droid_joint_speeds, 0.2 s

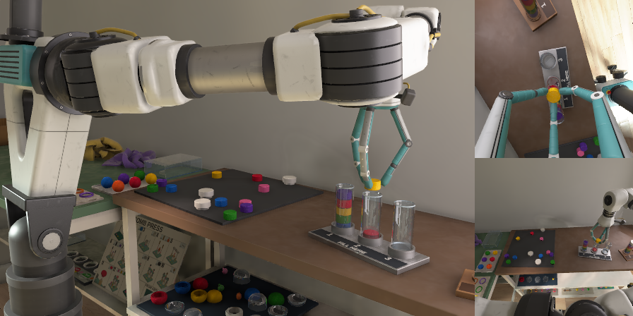R joints 106 70 -91 94 -87 98 69, 523 -388 141, 1 0 -100, -70 72 0, 27, tips 0 -20 199, 17 9 199, -17 10 199. Torso joints 268. Base. Camera -293 -916 388, 64 73 -21, 75 -66 0

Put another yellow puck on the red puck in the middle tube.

[-0.02, 0.00, -0.01, 0.01, -0.01, -0.02, 0.00, 0.93, 0.000, 0.000, 0.000, 0.000, 0.000, 0.000, 0.000, 0.000, 0.000, 0.000, 0.000, 0.000, 0.00]
